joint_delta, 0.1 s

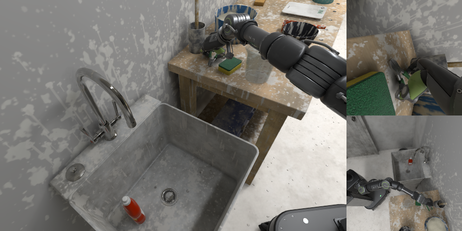R joints 120 32 -75 51 -121 44 124, 369 -710 296, -32 -32 -89, 82 -57 -9, 22, tips 19 25 98, 19 77 98, 6 50 62, -12 47 56, -25 45 51. Torso joints 470. Camera 565 20 798, 1 -65 -76, -99 9 -9

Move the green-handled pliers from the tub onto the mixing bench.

R497502502499501499500485t501511496i502489497m500500500r500500500l500500500
